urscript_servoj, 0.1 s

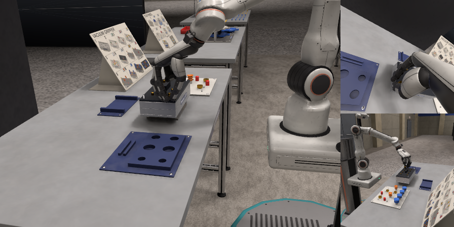R joints -26 -12 125 -47 49 52, 518 158 107, 1 5 -100, 96 -29 -1, 6, tips 21 56 173, 33 72 177, 18 94 181, -14 58 82, -30 58 75. Torso joints 374. Base. Camera 253 1202 468, 23 -90 -37, -97 -23 -4
servoj([-0.4559, -0.2144, 2.1778, -0.8135, 0.8638, 0.8989])
rq_move(244)
set_thumb([0.021, 0.056, 0.173])
set_index([0.033, 0.072, 0.177])
set_middle([0.018, 0.094, 0.181])
set_ring([-0.014, 0.058, 0.082])
set_little([-0.030, 0.058, 0.075])
set_torso([0.374])
set_base([0.000, 0.000, 0.0000])

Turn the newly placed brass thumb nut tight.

servoj([-0.5196, -0.1386, 2.1145, -1.0249, 1.1516, 1.1626])
rq_move(255)
set_thumb([0.021, 0.056, 0.174])
set_index([0.033, 0.071, 0.177])
set_middle([0.009, 0.080, 0.176])
set_ring([-0.015, 0.060, 0.082])
set_little([-0.029, 0.058, 0.075])
set_base([0.000, -0.001, -0.0046])
